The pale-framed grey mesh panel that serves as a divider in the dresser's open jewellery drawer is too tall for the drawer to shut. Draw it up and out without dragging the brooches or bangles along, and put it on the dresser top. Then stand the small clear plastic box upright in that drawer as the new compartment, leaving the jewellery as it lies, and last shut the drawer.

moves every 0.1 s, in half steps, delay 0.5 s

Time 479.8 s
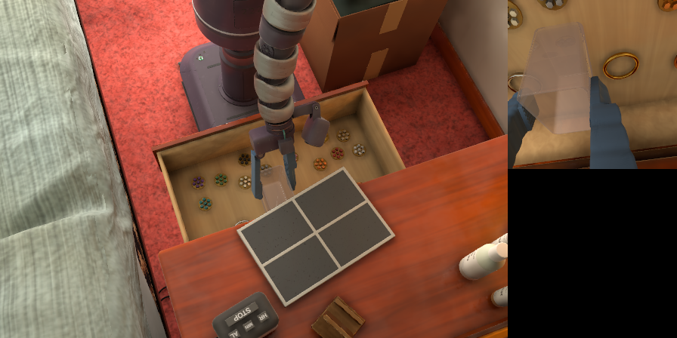C567 R523821369516588454595499531074e518696420

R504484504
R508470509
R501448517
R491426525500500500460
R478416534501500501460e462416530
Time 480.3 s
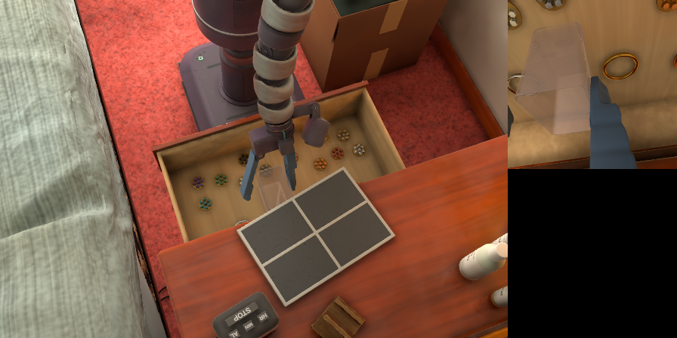C567 R523821369516588455595499531104e518695420

R461420543504500501460
R438444554507500504460
R418468556512498508460
R407488559516500512460
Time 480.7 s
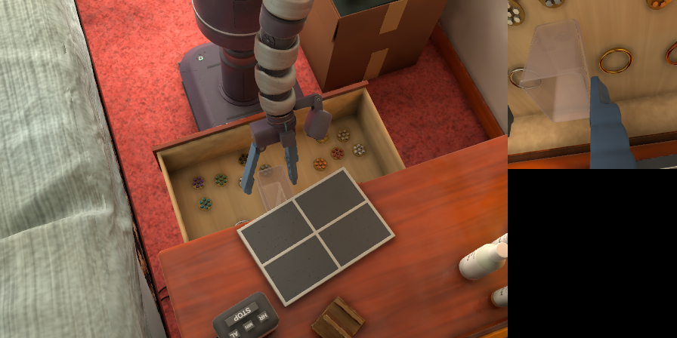C567 R523811373516588454595499531103e517686424

R401492557516500515463
R400494558518500519500
R398494557518502519500
R401494557518502519500
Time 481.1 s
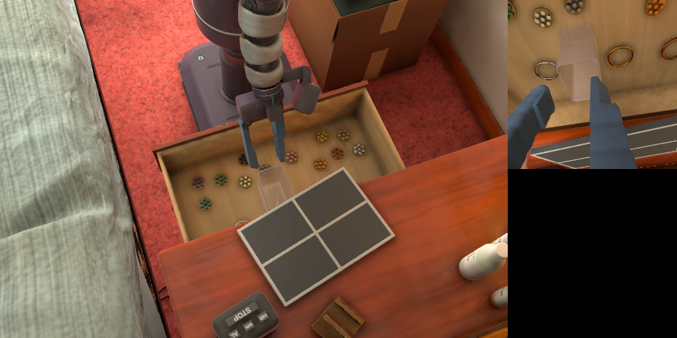C567 R510799383513590458595501532037e504671431

R398494557517502517500
R398492557514502515500
R400492555512502513500
R401502554510502509500
